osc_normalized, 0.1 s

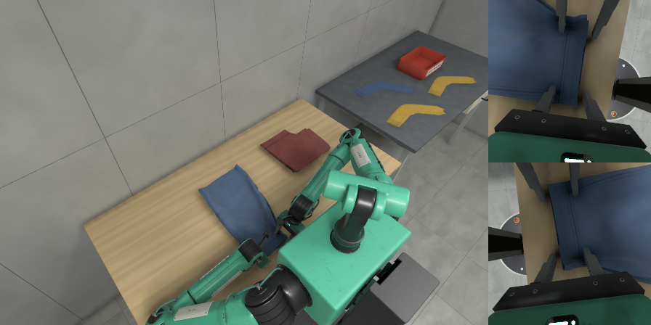R 325 -77 19, 6 38 -92, 99 5 9, 55. L 316 53 18, 10 -37 -92, -99 -5 -9, 55. Base. Camera -88 454 1287, 51 -41 -76, -63 -78 -1

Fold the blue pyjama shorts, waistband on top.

[0.000, 0.002, -0.004, 0.000, 0.000, 0.000, 0.01, 0.000, 0.000, -0.006, 0.000, 0.000, 0.000, 0.01, 0.000, 0.000, 0.000]
